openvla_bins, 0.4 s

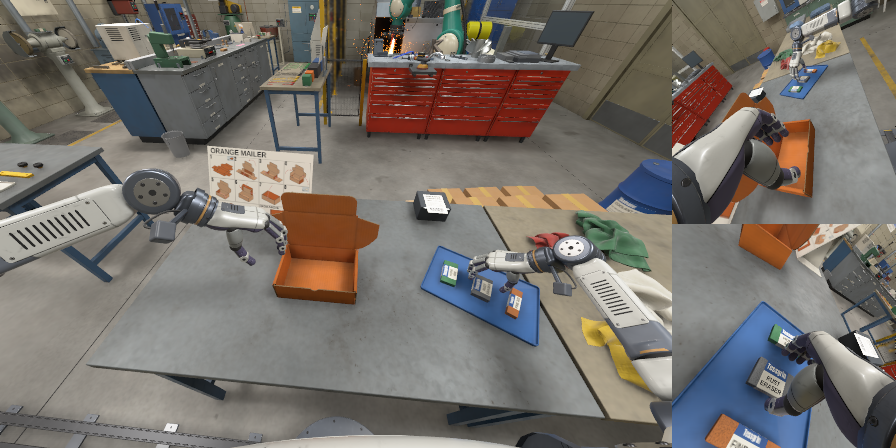R 462 177 685, 0 71 70, -84 -39 39, 72, tips 15 3 124, 21 91 125, 4 90 125, -12 91 122, -28 92 108. L -152 65 485, 20 77 61, -91 37 -17, 50, tips 15 -14 124, 21 -80 126, 4 -79 125, -12 -80 121, -28 -82 110. Base. Head -2 45. Camera 1459, 0 -71 -70

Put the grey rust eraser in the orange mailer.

128 142 142 128 128 128 191 128 128 128 128 128 128 128 128 128 128 128 128 128 128 128 128 128 128 128 128 128 133 128 128 128 128 128 128 128 128 128 128 128 128 128 128 128 128 128 128 128 128
